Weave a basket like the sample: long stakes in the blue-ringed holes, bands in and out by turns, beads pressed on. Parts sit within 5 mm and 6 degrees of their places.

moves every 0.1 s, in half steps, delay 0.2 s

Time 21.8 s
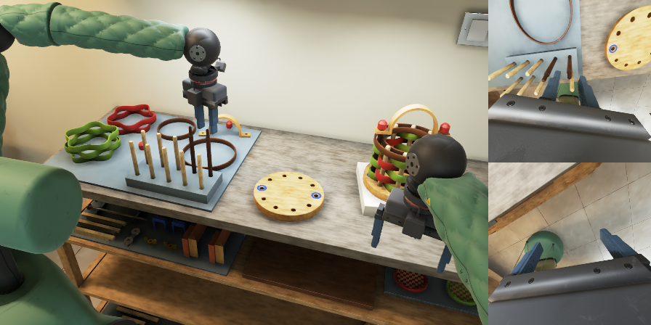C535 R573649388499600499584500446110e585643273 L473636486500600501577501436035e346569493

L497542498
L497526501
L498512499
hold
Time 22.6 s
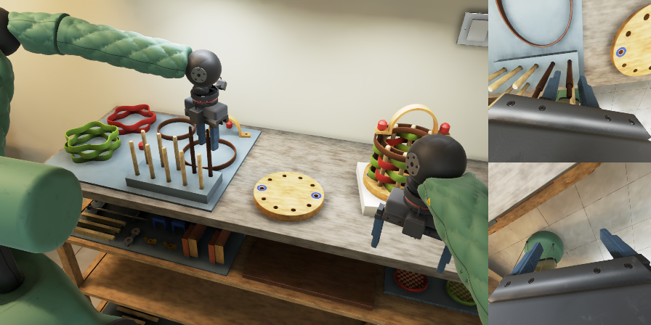C535 R573650388499600499584500446110e585643273 L473647486500600501577501436035e348572496

hold
hold
hold
hold
L498484499
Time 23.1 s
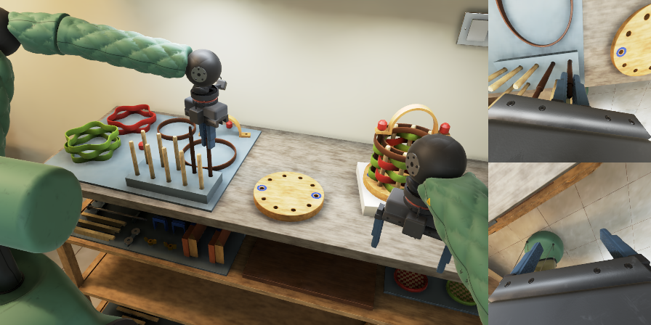C535 R573650388499600499584500446110e585643273 L472647486500600500577501436011e348572496

L498464499
L498438499e505484489
L499424497e508478484
L513430494e521480485
L528452490500498500500e540484490
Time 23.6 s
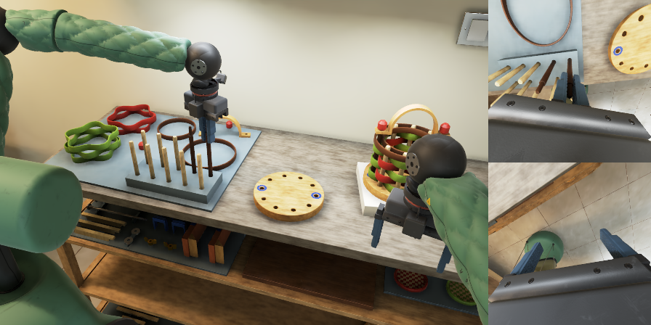C535 R573650388499600499584500446110e585643273 L473641486500600500577501436011e347570495

L556474484500496500500e569486492
L579490477500496500500e594488491
L597504472500496500500e611492491
L603506469500494500500e615496488
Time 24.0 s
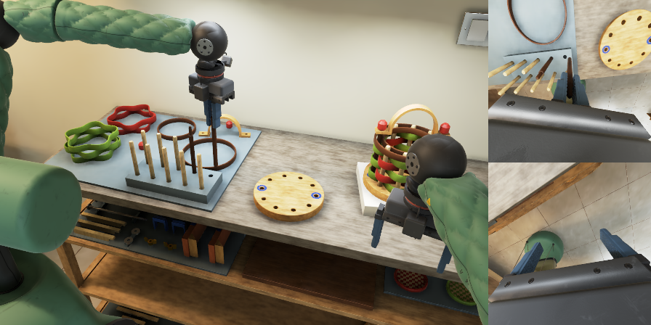C535 R573649388499600499584500446110e585643273 L479630484500600501578501437011e353566492

L602506468499494497500e614500486
L602508468499494497500e616504482
L602506468501494498500e617508481
L603506469501494498500e618512476
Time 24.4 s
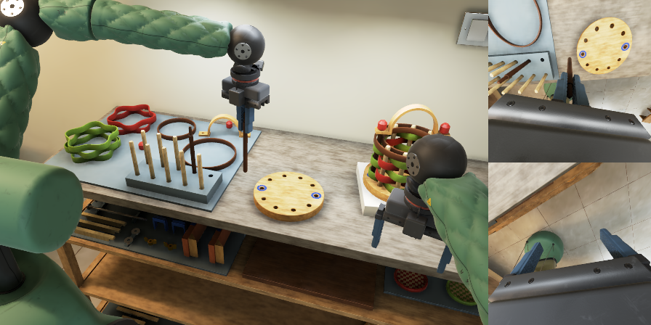C535 R573650388499600499584500446110e585643273 L500632478499600500580501440011e374563488

L603506469501494498500e617516473
L602506471e617520471
L599506469501496498500e613524468
L592508471501494498500e606528468
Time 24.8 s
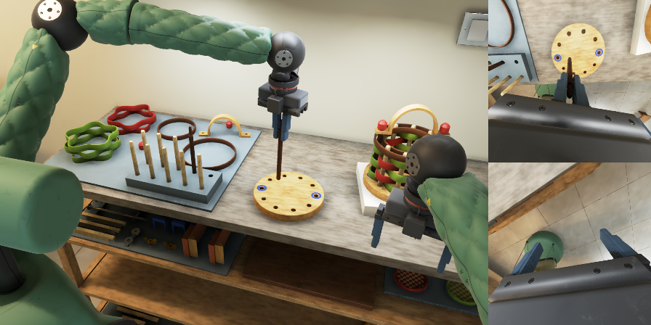C535 R573650388499600499584500446110e585643273 L522634472499600500582501443011e396564483

L570512476e585528476
L542516487498498499500e558526487
L515518495
L503512499
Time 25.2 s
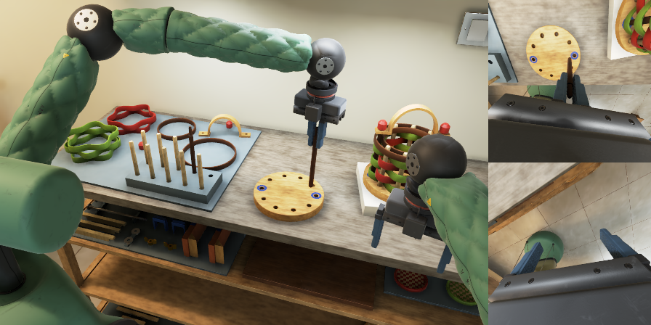C535 R573650388499600499584500446110e585643274 L541636466499600501584501446011e415568477

L498506499501500498500
hold
hold
hold
